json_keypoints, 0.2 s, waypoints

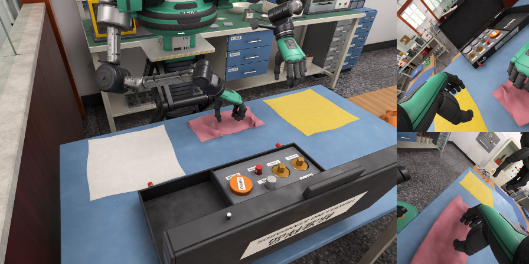R 376 38 33, 0 2 -100, -2 100 2, 45, tips 15 17 124, 21 76 126, 4 77 125, -12 77 122, -28 79 110. L 413 223 155, 3 0 -100, -99 12 -3, 55, tips 15 -12 125, 21 -81 125, 4 -82 125, -13 -82 121, -28 -85 109. Base. Camera 1025 -368 546, -72 33 -61, 41 91 1
{"right": {"points": [375.6, 35.1, 152.8, 376.5, 5.6, 32.0, 375.2, 70.4, 33.6], "thumb": [15.3, 16.8, 124.5], "index": [20.8, 76.5, 125.8], "middle": [3.9, 76.8, 125.5], "ring": [-12.4, 77.0, 121.7], "little": [-27.6, 79.5, 109.6]}, "left": {"points": [410.2, 223.4, 275.4, 376.3, 227.6, 154.5, 450.7, 218.7, 156.5], "thumb": [14.7, -11.8, 124.5], "index": [20.9, -81.5, 125.3], "middle": [3.7, -81.9, 125.2], "ring": [-12.5, -82.2, 121.4], "little": [-27.8, -84.5, 109.4]}, "base": [0.0, 0.0, 0.000]}

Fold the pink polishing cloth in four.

{"right": {"points": [375.8, 35.1, 150.4, 376.7, 3.5, 29.6, 375.4, 72.7, 31.2], "thumb": [15.3, 14.3, 124.5], "index": [20.7, 79.5, 125.8], "middle": [3.9, 79.3, 125.5], "ring": [-12.4, 79.5, 121.7], "little": [-27.6, 82.0, 109.6]}, "left": {"points": [410.2, 223.4, 275.3, 376.2, 227.6, 154.3, 450.8, 218.6, 156.4], "thumb": [14.7, -11.9, 124.5], "index": [20.9, -81.6, 125.3], "middle": [3.7, -82.0, 125.2], "ring": [-12.4, -81.6, 121.4], "little": [-27.6, -84.0, 109.4]}, "base": [-0.1, 0.0, 0.000]}
